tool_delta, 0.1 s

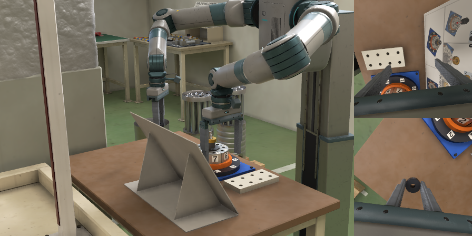R -93 608 2008, 0 100 0, -33 0 -94, 42. L 131 586 1577, -1 100 1, -82 0 -58, 128. Base. Camera 725, -1 28 96, 100 3 0

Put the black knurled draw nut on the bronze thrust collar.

R557529483500501476490 L500500500500500500500 B500500500
